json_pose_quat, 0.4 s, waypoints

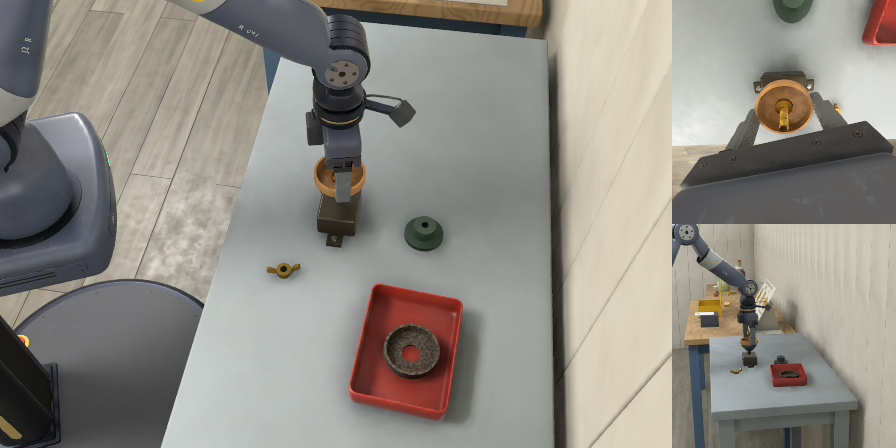R 513 -82 107, 0 0 -100, -18 -98 0, 74. Camera 339 -721 904, 15 56 -81, 96 -26 -1
{"arm": {"position": [0.513, -0.082, 0.107], "rotation": [0.001, 0.996, -0.089, 0.000], "gripper": 0.074}}

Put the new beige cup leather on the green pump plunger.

{"arm": {"gripper": 0.092}}
